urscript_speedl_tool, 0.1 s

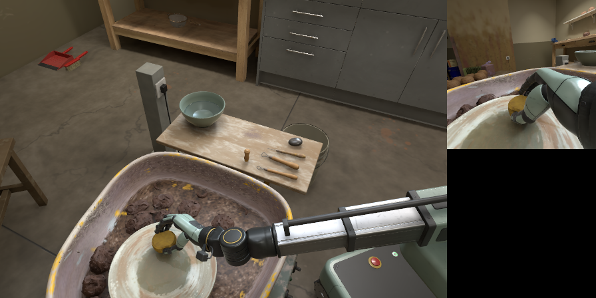R -170 781 423, -73 67 -10, -41 -32 85, 45, tips 16 16 125, 21 76 125, 4 77 126, -13 72 122. Camera 794, 0 70 71, 100 0 0

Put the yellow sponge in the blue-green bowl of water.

speedl(in_tool([-0.078, 0.000, -0.186, 0.00, 0.00, 0.00]), a=5)
rq_move(175)
set_thumb([0.000, 0.000, 0.000])
set_index([0.000, 0.000, 0.000])
set_middle([0.000, 0.000, 0.000])
set_ring([0.000, 0.000, 0.000])
